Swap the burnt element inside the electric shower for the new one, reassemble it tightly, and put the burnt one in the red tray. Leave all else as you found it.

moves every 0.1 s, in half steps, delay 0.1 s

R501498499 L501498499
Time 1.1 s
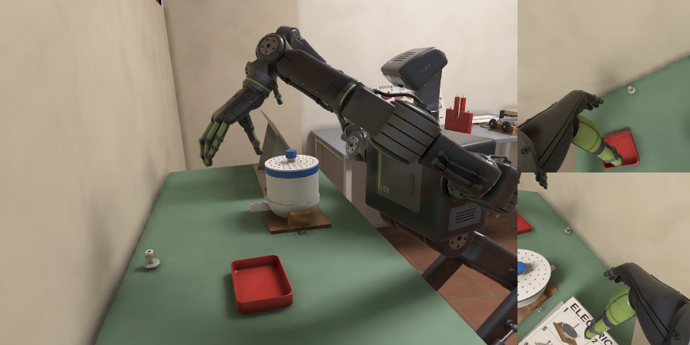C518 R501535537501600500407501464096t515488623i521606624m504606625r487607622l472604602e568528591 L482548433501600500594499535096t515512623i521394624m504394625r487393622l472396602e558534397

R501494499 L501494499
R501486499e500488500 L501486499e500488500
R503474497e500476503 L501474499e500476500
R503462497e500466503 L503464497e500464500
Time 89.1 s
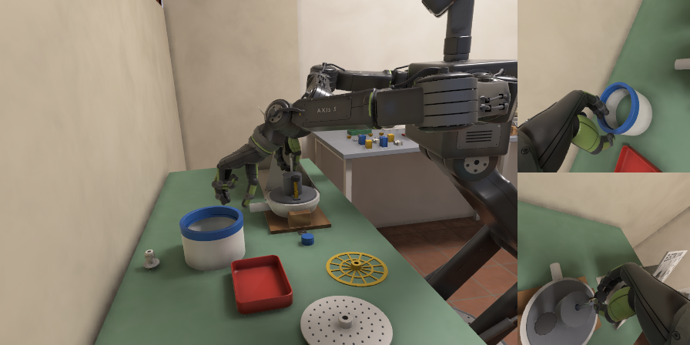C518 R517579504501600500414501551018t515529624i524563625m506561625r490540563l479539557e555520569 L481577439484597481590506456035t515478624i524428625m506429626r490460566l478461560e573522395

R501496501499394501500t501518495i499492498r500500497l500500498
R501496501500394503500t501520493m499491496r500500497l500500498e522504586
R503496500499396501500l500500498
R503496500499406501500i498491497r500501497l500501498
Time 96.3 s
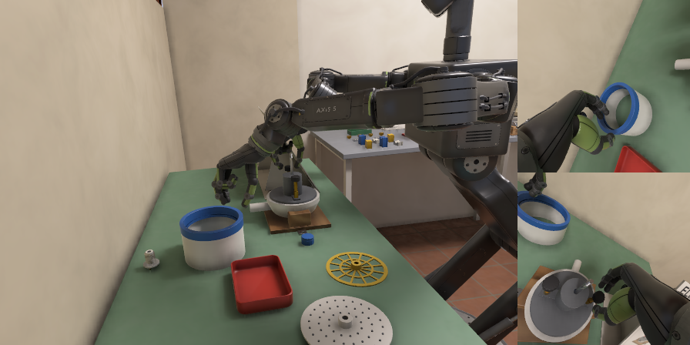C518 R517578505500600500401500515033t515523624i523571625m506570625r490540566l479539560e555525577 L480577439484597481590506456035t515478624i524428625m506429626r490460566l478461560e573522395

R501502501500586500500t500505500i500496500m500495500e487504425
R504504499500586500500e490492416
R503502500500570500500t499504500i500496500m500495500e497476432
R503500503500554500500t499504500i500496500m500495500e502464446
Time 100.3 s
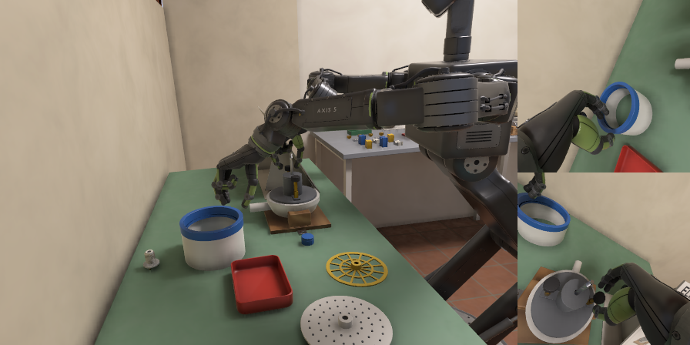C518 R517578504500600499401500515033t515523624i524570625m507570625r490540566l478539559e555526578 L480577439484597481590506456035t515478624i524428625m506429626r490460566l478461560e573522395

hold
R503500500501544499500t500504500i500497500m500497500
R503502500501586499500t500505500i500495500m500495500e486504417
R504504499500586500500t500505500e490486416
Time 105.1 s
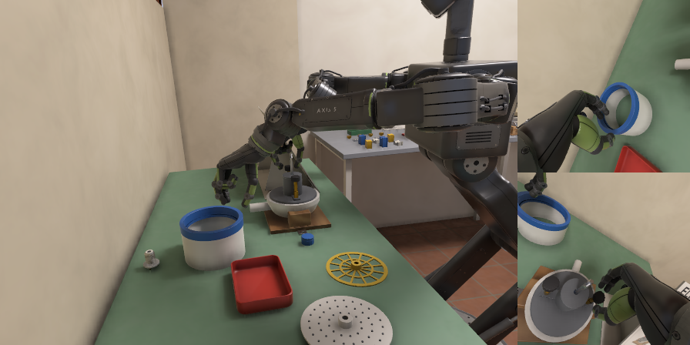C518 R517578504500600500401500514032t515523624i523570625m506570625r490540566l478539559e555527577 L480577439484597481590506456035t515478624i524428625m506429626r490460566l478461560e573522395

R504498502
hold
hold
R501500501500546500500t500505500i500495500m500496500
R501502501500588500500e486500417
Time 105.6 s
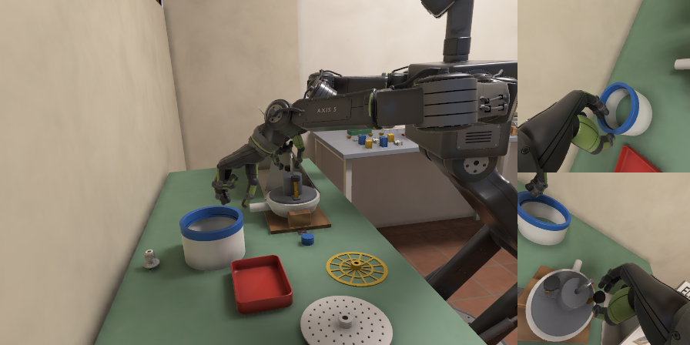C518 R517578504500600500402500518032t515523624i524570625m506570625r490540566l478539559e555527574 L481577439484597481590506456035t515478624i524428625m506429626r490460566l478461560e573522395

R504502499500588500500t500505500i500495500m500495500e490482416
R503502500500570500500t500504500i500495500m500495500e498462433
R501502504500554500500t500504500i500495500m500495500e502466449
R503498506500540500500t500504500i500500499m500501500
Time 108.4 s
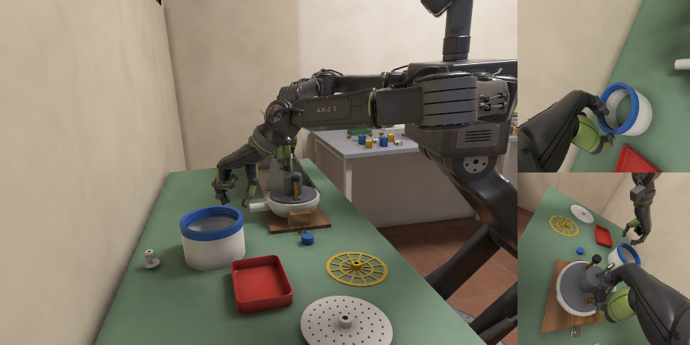C518 R517579504500600499461499408019t515529624i524563625m506563625r490543556l478542551e561526594 L480577439484597481590506456035t515478624i524428625m506429626r490460566l478461560e573522395

R504492502503556500500t501495500i500508500m500507500r500498502l500499501
R501494501503566500500t500496500m500507500r500498506l501498505e495498488
R501496501500574500500i500503500m500504500r500500505l500498504e491520484
R500500503500586500500t499499500r500499504l501498504
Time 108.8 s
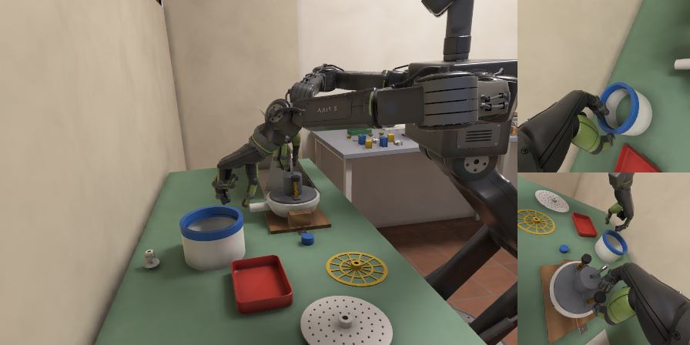C518 R518578504500600500426501433032t516524624i524570625m506570625r490541559l478540554e560525593 L481577439484597481590506456035t515478624i524428625m506429626r490460566l478461560e573522395

R500498503500594500500r500500502l500499504
R501498501500598500500r500500502
R501498501500594500500r500500502
R503498503501558501500r500500502l501500502
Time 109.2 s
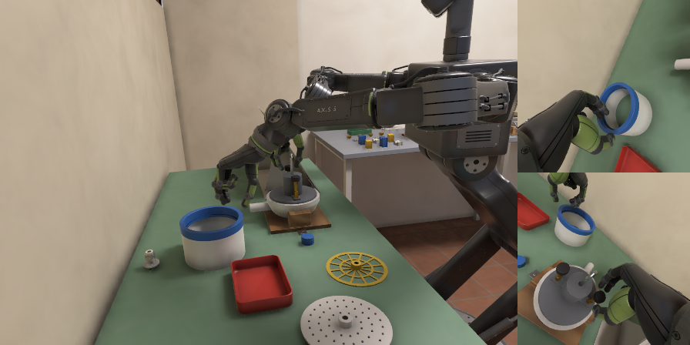C518 R517578504500600499400500497033t515523624i524570625m506571625r490541563l478539558e556524580 L481577439484597481590506456035t515478624i524428625m506429626r490460566l478461560e573522395

R503498503503522500500r500500502
Rr500500502
hold
hold
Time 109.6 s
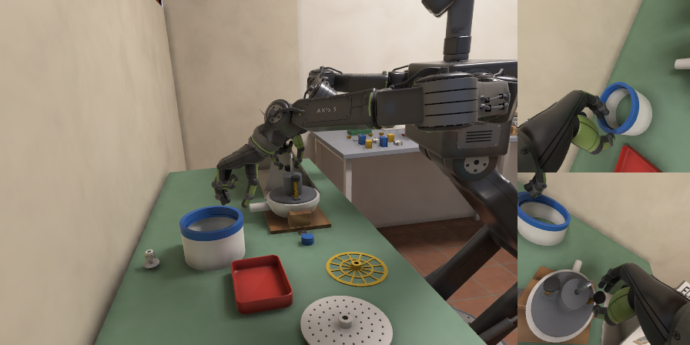C518 R517578504500600500401500515033t515523624i524570625m506571625r490541565l479539560e555524577 L480577439484597481590506456035t515478624i524428625m506429626r490460566l478461560e573522395

hold
R501500501500544500500t500505500i500496500m501496500e492498456
R503502503500586500500
R504502499500588500500t500505500m500496500e490496416
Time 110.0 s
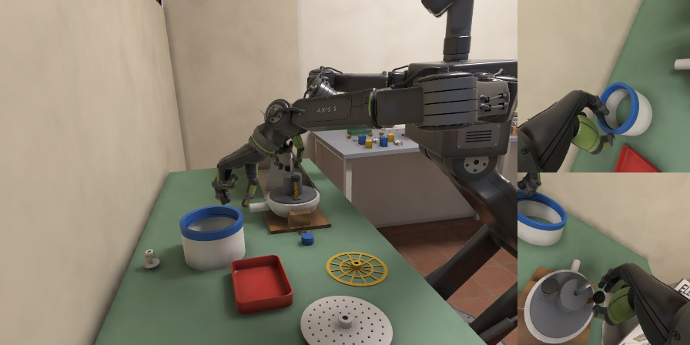C518 R517578504500600500407500536029t515525624i524569625m506569625r490541566l479539560e554524569 L481577439484597481590506456035t515478624i524428625m506429626r490460566l478461560e573522395

R503502500500570500500t500504500i500496500m500495500e497480432
R503500503500554500500t500504500e500482450
R504500504500540500500t500499500i500496500m500495500
R503500503500528500500i500496500m499500500
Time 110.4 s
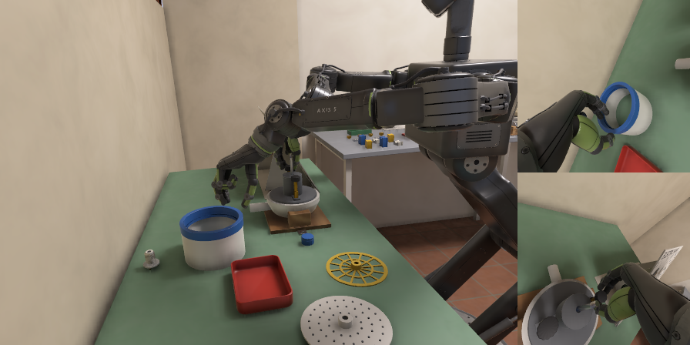C518 R517579504500600500435500576021t515529625i524564625m507564625r490541566l479539560e554522558 L481578439484597481590506456035t515478624i524428625m506429626r490460566l478461560e573522395

R503500503500516500500t501508498i499498499m500497499l500500499
R501498501500490500500t502518495i499495498m500495497r500500497l500500498
R501498501500462500500t503524492i498492497m500491496l501500497
R501498504500430500500t502521493r500500497e502484552
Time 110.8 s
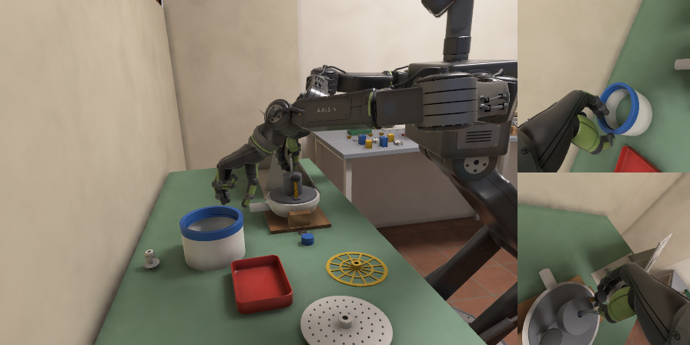C518 R517579504500600500436500577018t515530624i524564625m506563625r490541564l479539558e554522559 L480578439484597481590506456035t515478624i524428625m506429626r490460566l478461560e573522395

R500496503500406500500i499490497m499491496r500500497l501501497
R500496503499396501500
R500496503499394501500r500500497l500500498e518496593
R501496501500392503500i498491497m500492497r500500497l500500498
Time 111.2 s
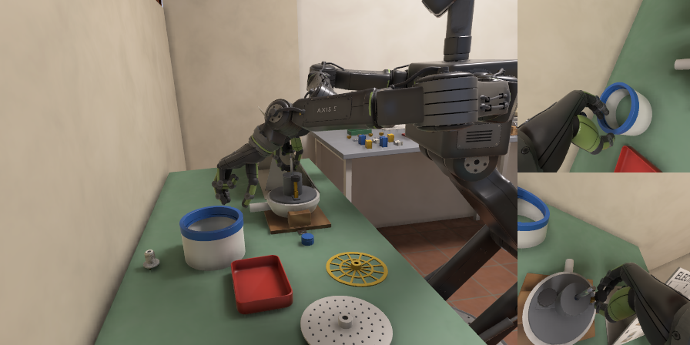C518 R517579504501600500402501518017t515531624i524563625m505562624r490540561l479540555e556519578 L481577439484597481590506456035t515478624i524428625m506429626r490460566l478461560e573522395

R501496501500394503500
R501496501499402501500r500501497l500501498e523508566
R503496500499410501500
R503496500499416501500
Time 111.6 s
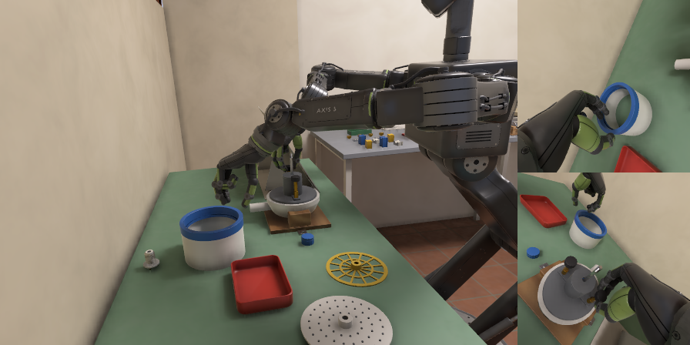C518 R517579504500600501416501446017t515531624i523564625m505562625r490541558l479540553e560521592 L480577439484597481590506456035t515478624i524428625m506429626r490460566l478461560e573522395

R503496500497422500500r499501499l500501499
R503496500497426500500
R504496499499446501500
R504496499r500501499l500501499
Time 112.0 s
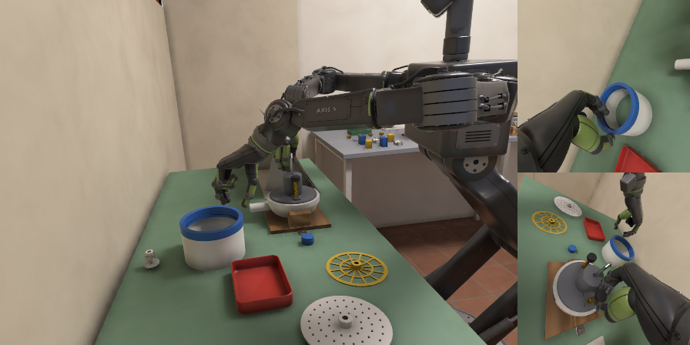C518 R517579504500600500458500409017t516531624i523563625m505562625r490542556l478541552e561527594 L480578439484597481590506456035t515478624i524428625m506429626r490460566l478461560e573522395

R504496499500494500500
hold
hold
R504496499501502501500t501518495i499492498
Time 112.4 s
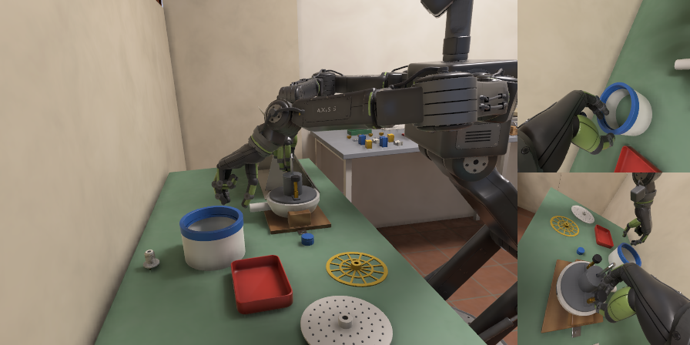C518 R517579504501600500464500407017t515531624i523563625m505562625r490543556l478542551e561527594 L480577439484597481590506456035t515478624i524428625m506429626r490460566l478461560e573522395

R504496499501508501500t500508498i500496499m500496499
R504492499500524500500t500499500i500501500m500501500
R503490500500544500500t500498500i500503500m500503500
R503492500500560500500t501496500i500505500m500504500e500482497
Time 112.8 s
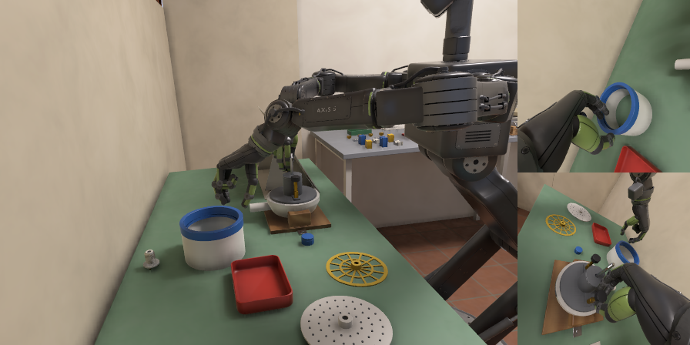C518 R517579504501600500452500412020t514529624i524563625m505564625r490543556l478542551e561524594 L480577439484597481590506456035t515478624i524428625m506429626r490460566l478461560e573522395

R504494502500570500500t501495500i500507501m500506500r500498502l500499501e495512491
R501496501500580500500t501495500i500504501r500498506l501498505
R498500504500592500500t500497500m501503500r500499505l500498504
R498498504501598501500r500499504l501498506
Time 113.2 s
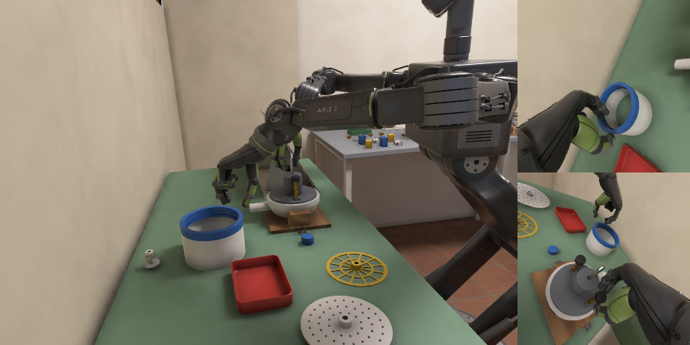C518 R517578504501600499413500451031t515524624i524570626m505570625r490541559l478540554e559525589 L481577439484597481590506456035t515478624i524428625m506429626r490460566l478461560e573522395

R501498501503600500500r500500502
R501498501503580500500r500500502l501499504
R503498503501540501500r500500502
R503498506501512501500r500500502
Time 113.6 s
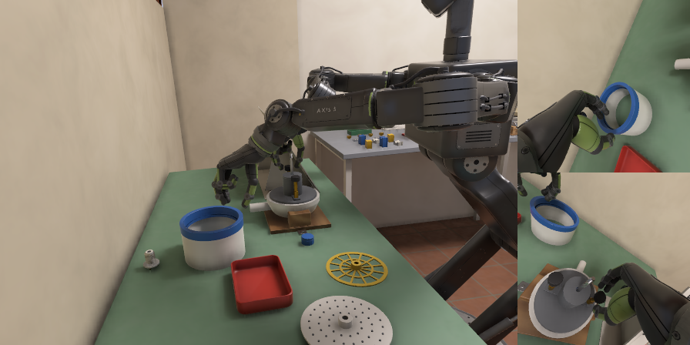C518 R517578504500600499401500512032t515523624i524570626m506570625r490540563l479539559e555524578 L480578439484597481590506456035t515478624i524428625m506429626r490460566l478461560e573522395

Rr500500502
Rr500500502
R503498500
R501498499500504500500t500505500i500494500m500495500
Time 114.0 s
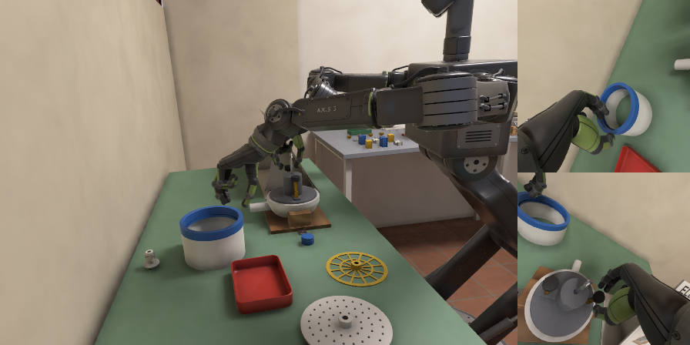C518 R517578504500600500401500515032t515523624i524570626m506570625r490540565l479539560e555524577 L481577439484597481590506456035t515478624i524428625m506429626r490460566l478461560e573522395

R501500501500540500500
R503502503499580499500t500505500i500494500m500495500e487508427
R503502500500586500500t500504500i500493500m500495500e490496419
R503502500501570499500t500501500i500493500m500495500e497474429
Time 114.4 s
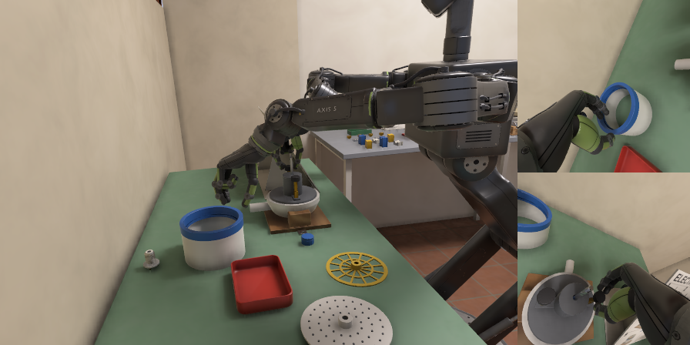C518 R517578504500600499414501551022t515528624i524564626m506565625r490540566l479539560e554524565 L481577439484597481590506456035t515478624i524428625m506429626r490460566l478461560e573522395

R504502502501554499500t500499500i500499499m500495500e502466443
R506500503500542500500t501507498i499495498m500497498e503478459
R506500503500530500500t502516496i498492497m499494497r500500497l500501498
R504500502500518500500t503523493i498488496m499491495l501500497
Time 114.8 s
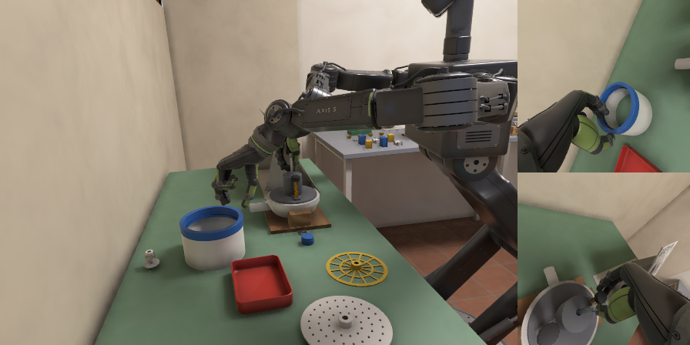C518 R517579504500600500439500579019t515528624i524562626m507562625r490540566l479539559e554519556 L480578439484597481590506456035t515478624i524428625m506429626r490460566l478461560e573522395

R504498502500492500500r500500497l501500497e503486503
R503498503500464500500i498487496m500490496r500500497l501501497e503478524
R503498503500432500500t502518494i498488496m500491496r500500497l501500497
R503498503500408500500t501516495i498489497m500493497l500500498
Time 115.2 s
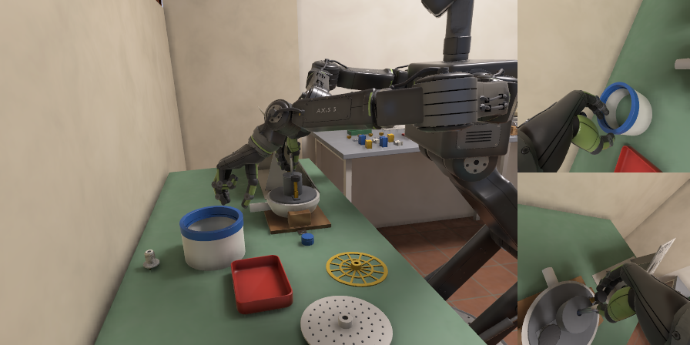C518 R517579504500600500429500570017t515530624i525561626m506562625r490540561l479540556e555516562 L481578439484597481590506456035t515478624i524428625m506429626r490460566l478461560e573522395

R501498501500396500500i497490497r500500497l500500498
R501498501500394500500t501517494i497489496m500492497l500500498
R503498503500392500500t501520494i497488496m500491497r500501498l500501498
R503498503499394501500t501521493i498487495m500491496r500501498e523514583
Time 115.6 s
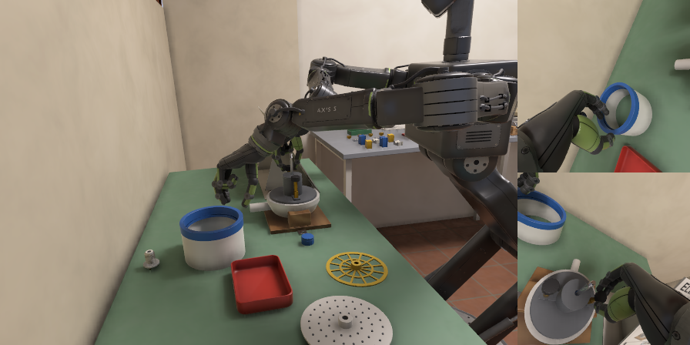C518 R517579504501600501400501500017t515530624i524561626m506562625r490540558l479539553e558517582 L480577439484597481590506456035t515478624i524428625m506429626r490460566l478461560e573522395

R504498502499404501500l500501499
R504496502499414501500r499501499l500501499
R503496500499418501500
R503496500500424500500
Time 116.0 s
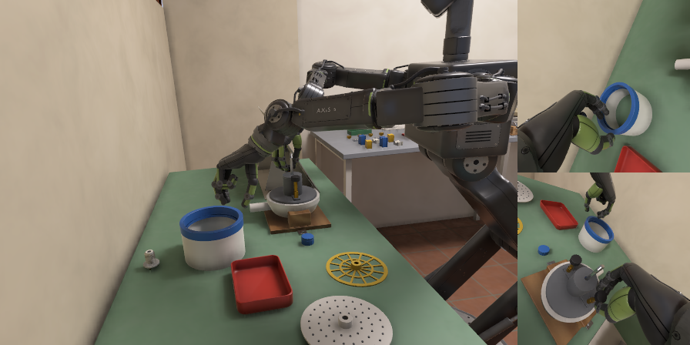C518 R517579504500600501424500435017t514530624i525561626m506562625r490541557l478541552e561520593 L480578439484597481590506456035t515478624i524428625m506429626r490460566l478461560e573522395

R504496502499426499500t503520493m499490496r500502499l500501499
R504496502497440500500t502518494i497489496m499491496
R503496500499468501500t503520493i497488496m499490496
Rt503518494i497489496m500491496
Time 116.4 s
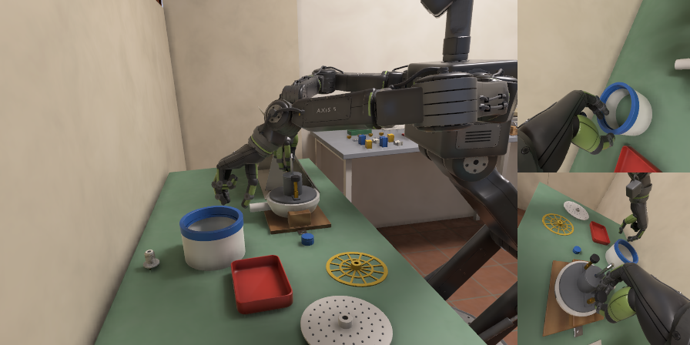C518 R517579504500600500462500407017t514530624i524561625m506562625r490543556l478542551e561526594 L480578439484597481590506456035t515478624i524428625m506429626r490460566l478461560e573522395

Rt502515496i498491498m500494498
hold
R503496503t501508498i499495499m500496499
R503498503500502500500t500501500i500499500m500499500
R503496503500514500500t500498500i500502500m500502500e501488501
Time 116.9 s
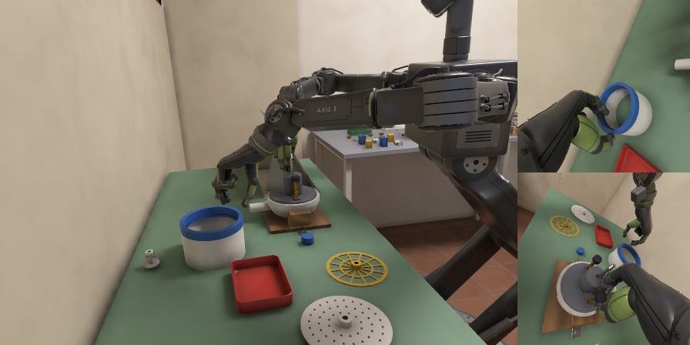C518 R517579504500600500463500407018t514529624i524561626m505562626r490543556l478542551e561526594 L480577439484597481590506456035t515478624i524428625m506429626r490460566l478461560e573522395

R503494503500532500500t500497499i500504499m500504499
R501494501500550500500t501494499i500509499m500507499r500499502l500499501
R503494503500564500500t501494500i500510499m500507499r500498504l500498504e497492491
R504496502500570500500t501497501i500506500m501504501r500497505l501497504e493522490
